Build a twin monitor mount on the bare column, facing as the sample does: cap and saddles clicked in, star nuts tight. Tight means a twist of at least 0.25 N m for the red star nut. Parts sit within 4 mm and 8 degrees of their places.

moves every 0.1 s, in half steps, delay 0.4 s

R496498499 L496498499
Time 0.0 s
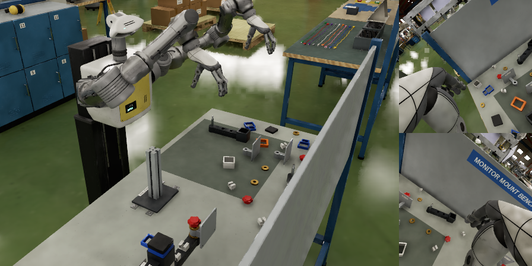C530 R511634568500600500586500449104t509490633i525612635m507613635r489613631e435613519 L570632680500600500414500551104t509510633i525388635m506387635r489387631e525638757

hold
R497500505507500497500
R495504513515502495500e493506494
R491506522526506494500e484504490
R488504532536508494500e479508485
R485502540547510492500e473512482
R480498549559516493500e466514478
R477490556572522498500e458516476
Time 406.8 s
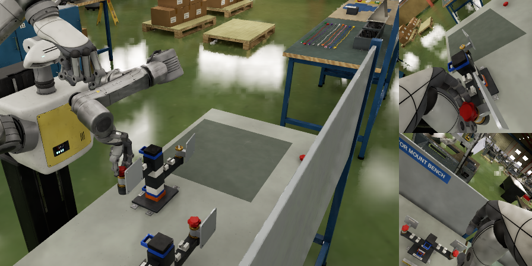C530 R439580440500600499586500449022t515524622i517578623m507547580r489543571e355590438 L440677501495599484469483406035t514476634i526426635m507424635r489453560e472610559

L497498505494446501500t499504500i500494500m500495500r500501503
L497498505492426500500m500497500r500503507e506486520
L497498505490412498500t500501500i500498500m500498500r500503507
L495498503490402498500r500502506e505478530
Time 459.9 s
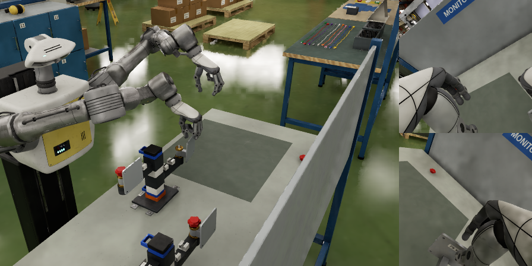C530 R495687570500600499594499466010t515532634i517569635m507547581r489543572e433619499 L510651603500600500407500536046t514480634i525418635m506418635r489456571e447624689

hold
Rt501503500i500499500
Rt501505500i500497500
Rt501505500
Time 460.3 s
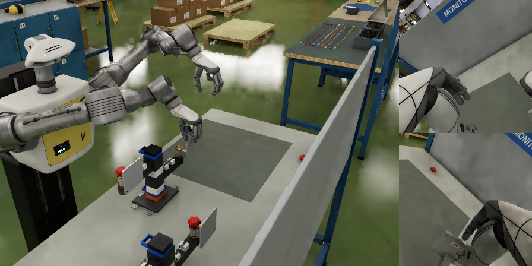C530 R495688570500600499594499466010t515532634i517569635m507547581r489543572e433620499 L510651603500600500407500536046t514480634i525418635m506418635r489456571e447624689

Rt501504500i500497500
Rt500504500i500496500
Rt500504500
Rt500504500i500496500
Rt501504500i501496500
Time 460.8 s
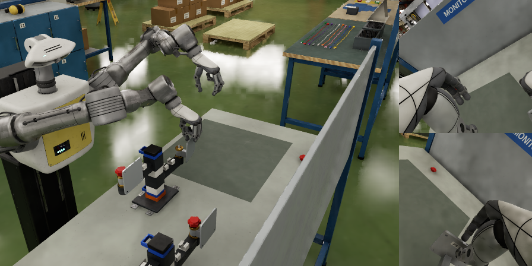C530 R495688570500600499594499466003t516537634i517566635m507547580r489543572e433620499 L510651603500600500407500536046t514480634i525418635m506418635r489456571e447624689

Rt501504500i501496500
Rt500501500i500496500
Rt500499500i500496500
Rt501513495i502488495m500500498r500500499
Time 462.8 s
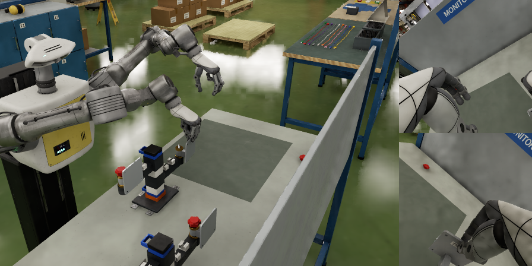C530 R494688569500600498591499458000t518544634i518557635m507548569r489545561e433620500 L510651603500600500407500536046t514480634i525418635m506418635r489456571e447624689

Rt502522490i504479490
Rt500502499i500498499
Rt500499500i500501500
hold
Ri500501500
Rt500500499
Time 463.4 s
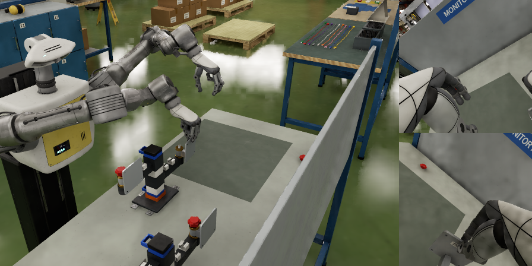C530 R494688569501600498590498457000t517544634i518558635m507548568r489547560e433619501 L510651603500600500407500536046t514480634i525418635m506418635r489456571e448624689

Rt499497500i499504500
Rt499491500i499509500m500498504r500498505
Rt498489500i499509500m500497505r500497507
Rt499493500m499500506r500497507
Rt500498500m500500504r500499506
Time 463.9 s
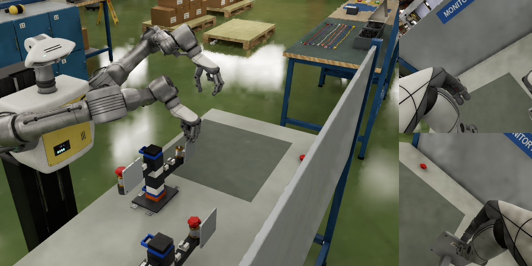C530 R494688569501600498590498456000t517541634i518560635m507548568r489547560e433619501 L510651603500600500407500536046t514480634i525418635m506418635r489456571e448624689

hold
Rm500500502
Rm500500502r500500501
Rm500500502
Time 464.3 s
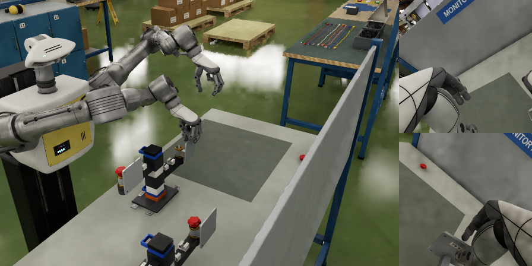C530 R494689569501600498590498456010t515531634i517569635m507546573r489544567e433620501 L510651603500600500407500536046t514480634i525418635m506418635r489456571e448624689

Rm500500502
Rm499500502
Rm499500502
Rm500500502
R496498499m500501502
hold
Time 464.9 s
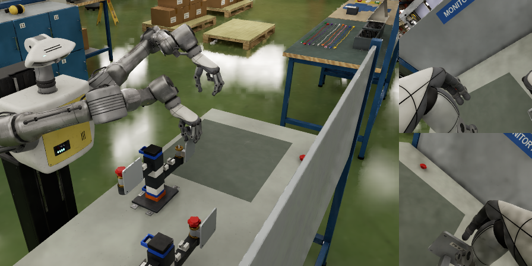C530 R494688569501600498590498456010t515532634i517570635m507546578r489544571e433619501 L510651603500600500407500536046t514480634i525418635m506418635r489456571e447624689

hold
R491472486
R482448469e484466472
R471436440502502500500e472456444
R459436412e462458417
R454442397500502502500e455464403
R452450390500502502500e449470402
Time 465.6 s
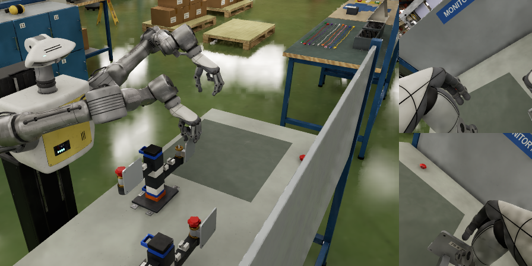C530 R494686568501600498590498456010t515532634i517570635m507547580r489544571e433618499 L510651603500600500407500536046t514480634i525418635m506418635r489456571e447624689

R450456388500502502500e443476403
R450462388500502502500e436482403
R450466388500504502500
R450468388
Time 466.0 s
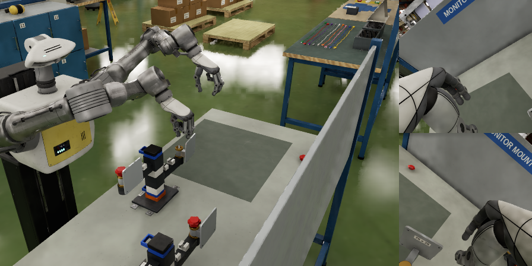C530 R485672548501600499589498455010t515532634i517570635m507547580r489544571e421607476 L510651603500600500407500536046t514480634i525418635m506418635r489456571e447624689

R449468385500502502500
R449470383
R449472383500504502500e403502424
R449472385e398502433
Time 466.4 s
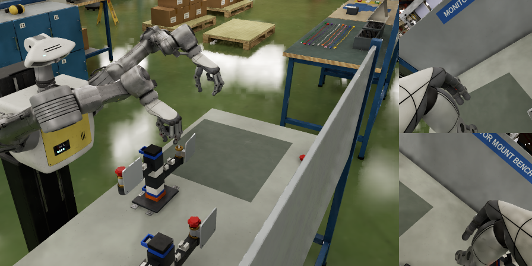C530 R476665527501600499589499454010t515532634i517570635m507547580r489544571e410604460 L510651603500600500407500536046t514480634i525418635m506418635r489456571e447624690

R449474385500502502500e395510439
R449476385500502502500e394516445
R449476383500502502500e394518453
R449478385500502502500e396518462
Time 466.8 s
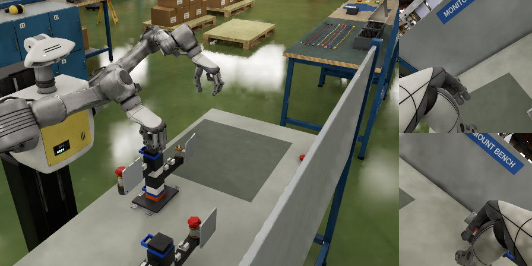C530 R464658499501600499588499452010t515532634i517570635m507547580r489544571e384605437 L510651603500600500407500536046t514480634i525418635m506418635r489456571e447625690

R449478385500504500500
R448478387
R452480397500502502500
R458480408500502502500
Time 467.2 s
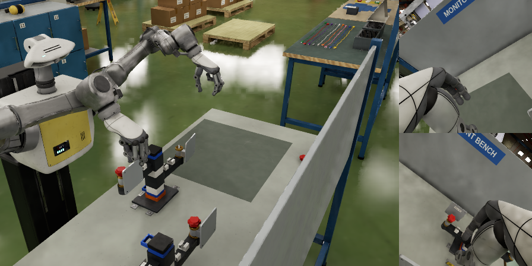C530 R454653473500600500587500451010t515532634i517570635m507547580r489544571e359608426 L510651603500600500407500536046t514480634i525418635m506418635r489456571e447624690

R468484427
R475486447
R486492472
hold
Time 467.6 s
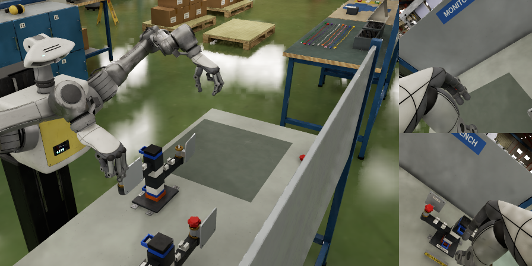C530 R445649452500600500586500450010t515532634i517570635m507547580r489544571e343612423 L510651603500600500407500536046t514480634i525418635m506418635r489456571e447624690

hold
R498500501
hold
B500506500
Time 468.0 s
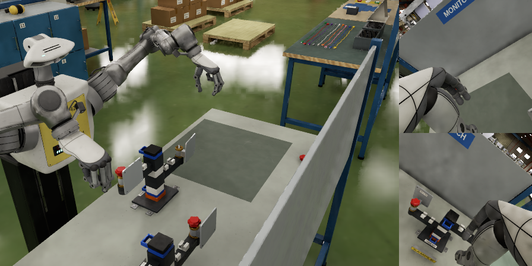C530 R439646440500600501586501449010t515532634i517570635m507547580r489544571e335614422 L510651603500600500407500536046t514480634i525418635m506418635r489456571e447624690

B500517500
B500529500
B500540500
B499549501
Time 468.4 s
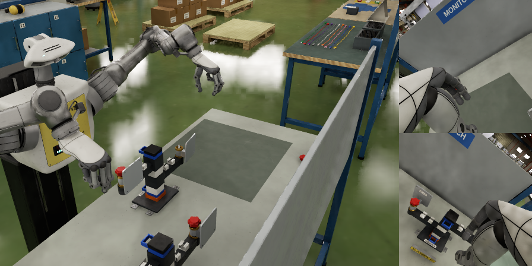C530 R439647440500600500586501449010t515532634i517570635m507547580r489544571e335614423 L510651603500600500407500536046t514480634i525418635m506418635r489456571e448624690

B499556501
B500561500
B500564500
B499565501
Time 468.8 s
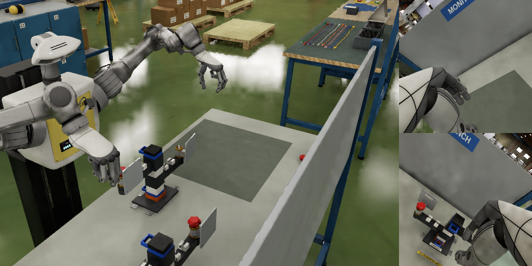C530 R445647449500600501586501449010t515532634i517570635m507547580r489544571e341614432 L516651612500600500407500535046t514480634i525418635m506418635r489456571e453625700

B499562501
B500558500
B500551500
B499543500
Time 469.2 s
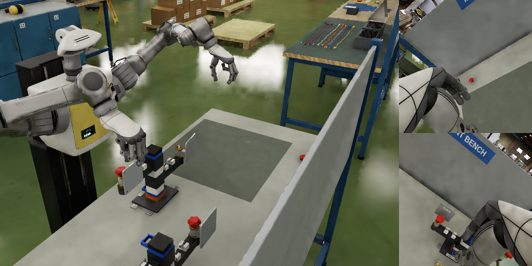C530 R460647476499600500586501449010t515532634i517570635m507547580r489544571e357614461 L531651639500600500406500535046t514480634i525418635m506418635r489456571e470624729

B499534500
B500522500
B500510501
hold
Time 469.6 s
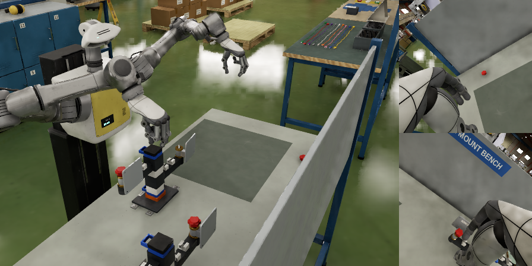C530 R472646496499600500586500450010t515532634i517570635m507547580r489544571e367614477 L542652659500600500406500535046t514480634i525418635m506418635r489456571e479624745

hold
hold
hold
hold
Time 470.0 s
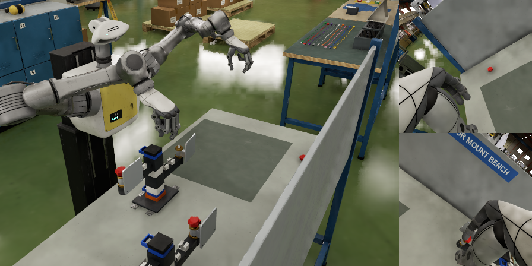C530 R477646505499600500586501450010t515532634i517570635m507547580r489544571e372615486 L547652668500600500406500535046t514480634i525418635m506418635r489456571e484624754

hold
hold
hold
L513514478t500501500
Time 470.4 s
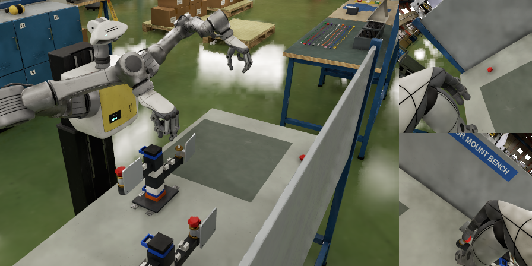C530 R477647504499600500586501450010t515532634i517570635m507547580r489544571e372614486 L547651667500600500406500535046t514480634i525418635m506418635r489456571e484624754

L532532458501498502500
L554552443501494504500
L571564434501492502500
L577570432501492502500
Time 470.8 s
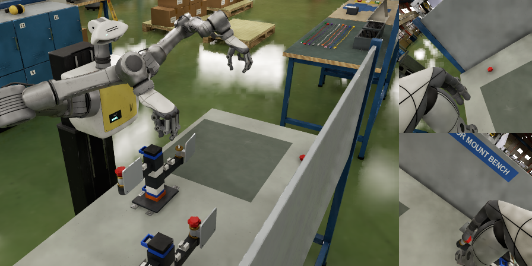C530 R477647504499600500586501450010t515532634i517570635m507547580r489544571e372614486 L547652667500600500406500535046t514480634i525418635m506418635r489456571e485624753

L577570432501492504500
L577570434501492502500e573490414
L577570434500492502500e570496411
L577568434500492502500e569506407
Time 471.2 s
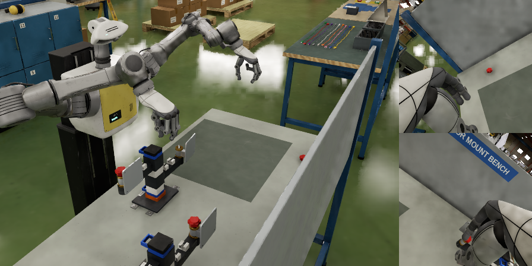C530 R477647504499600500586501450010t515532634i517570635m507547580r489544571e372614486 L558662656497600501405497532046t513481634i525418635m506418635r489456571e495619744

L579570434500492502500
L579570434500490502500
L577572434501490502500
L577572434501492502500e550538390
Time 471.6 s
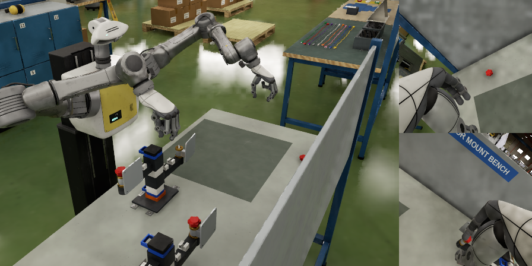C530 R477646504500600500586500450010t515532634i517570635m507547580r489544571e372614486 L578679639492600502404492525047t513481634i525418635m506418635r489456571e515617721

L577572436500492502500
L576572438500490502500
L574574437500490502500
L569572442500492502500
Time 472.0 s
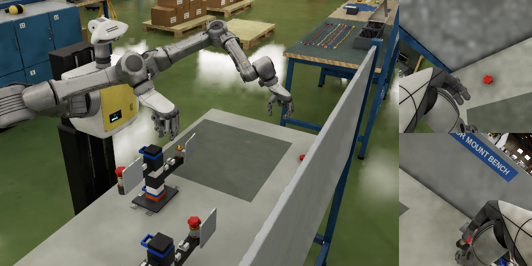C530 R477647504500600500586500450010t515532634i517570635m507547580r489544571e372614486 L595695625488599503403487519047t513481634i525418635m506418635r489456571e527624699

L558566452500494500500
L543556465500494500500
L528544478
L512524491
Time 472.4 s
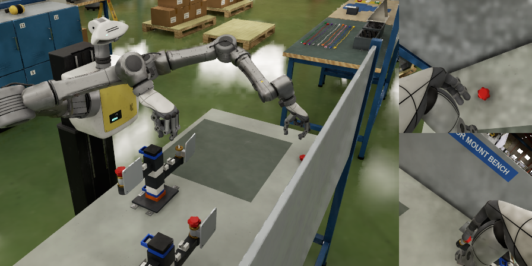C530 R477647504500600500586500450010t515532634i517570635m507547580r489544571e372614486 L612712611483599502402483513047t513481634i525418635m506418635r489456571e534639674

hold
L497500503
hold
hold
